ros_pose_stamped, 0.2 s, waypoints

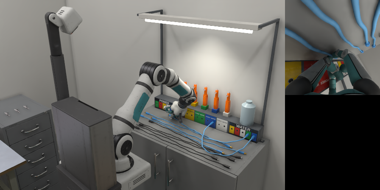R 685 211 11, 13 59 -80, 8 79 60, 39, tips 0 28 100, 7 2 143, 16 22 108, -16 22 108, -9 1 143. Base. Camera -586 -856 875, 63 67 -39, 72 -70 -3
pose: {position: {x: 0.6850, y: 0.2105, z: 0.0111}, orientation: {x: 0.058, y: 0.946, z: 0.316, w: 0.047}}
gripper: {position: 0.0389}
thumb: {thumb_x: 0.0000, thumb_y: 0.0280, thumb_z: 0.0998}
index: {index_x: 0.0074, index_y: 0.0017, index_z: 0.1426}
middle: {middle_x: 0.0161, middle_y: 0.0217, middle_z: 0.1083}
ring: {ring_x: -0.0159, ring_y: 0.0222, ring_z: 0.1082}
little: {little_x: -0.0091, little_y: 0.0011, little_z: 0.1429}
base: {forward: 0.0000, left: 0.0000, turn_left: 0.000}

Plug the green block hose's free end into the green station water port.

pose: {position: {x: 0.6849, y: 0.2106, z: 0.0108}, orientation: {x: 0.059, y: 0.947, z: 0.314, w: 0.044}}
gripper: {position: 0.0381}
thumb: {thumb_x: 0.0000, thumb_y: 0.0281, thumb_z: 0.0997}
index: {index_x: -0.0106, index_y: 0.0018, index_z: 0.1295}
middle: {middle_x: 0.0162, middle_y: 0.0217, middle_z: 0.1088}
ring: {ring_x: -0.0162, ring_y: 0.0220, ring_z: 0.1081}
little: {little_x: 0.0109, little_y: 0.0012, little_z: 0.1288}
base: {forward: 0.0009, left: 0.0000, turn_left: 0.001}
